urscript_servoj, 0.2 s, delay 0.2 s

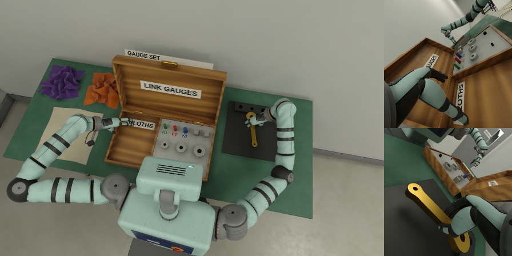R joints 71 54 -21 71 154 -139 -19, 567 -268 64, 0 0 -100, -27 96 0, 15, tips 13 25 104, 18 52 105, 3 53 105. L joints 95 133 -83 130 164 -52 -44, 381 329 127, 15 -21 -97, -57 78 -26, 81, tips 13 10 103, 18 -89 104, 3 -90 105. Torso joints 148. Base. Camera 96 -82 1107, 35 9 -93, 25 -97 0
servoj([1.2396, 0.9350, -0.3672, 1.2402, 2.6942, -2.4281, -0.3341]) # right
rq_move(207) # right
set_thumb([0.013, 0.025, 0.104]) # right
set_index([0.018, 0.052, 0.105]) # right
set_middle([0.003, 0.053, 0.105]) # right
servoj([1.6587, 2.3266, -1.4467, 2.2774, 2.8644, -0.9004, -0.7699]) # left
rq_move(0) # left
set_thumb([0.013, 0.010, 0.103]) # left
set_index([0.018, -0.089, 0.104]) # left
set_middle([0.003, -0.090, 0.105]) # left
set_torso([0.148])
set_base([0.000, 0.000, 0.0000])

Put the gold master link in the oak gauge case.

servoj([1.2368, 0.9589, -0.3541, 1.2852, 2.6841, -2.3892, -0.2961]) # right
rq_move(253) # right
set_thumb([0.015, 0.052, 0.093]) # right
set_index([0.017, 0.035, 0.098]) # right
set_middle([0.004, 0.043, 0.101]) # right
servoj([1.6581, 2.3237, -1.4419, 2.2814, 2.8591, -0.8950, -0.7627]) # left
